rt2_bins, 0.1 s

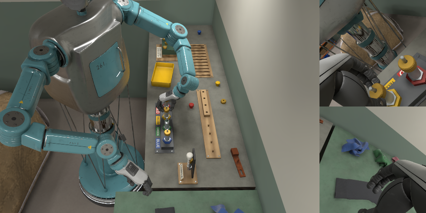R 509 -360 202, 0 0 -100, 100 0 0, 42, tips 15 18 124, 24 75 126, 7 76 125. L 354 134 93, 0 0 -100, 89 45 0, 26, tips 15 -26 124, 24 -67 126, 7 -67 126. Base. Camera 843 -773 1139, -36 61 -71, 87 50 -1

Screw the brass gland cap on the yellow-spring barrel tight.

0 128 128 128 128 128 128 143 128 128 128 128 128 128 128 128 128 128 128 128 128 128 123 196 128 130 128 128 126 127 128 130 127 128 128 128
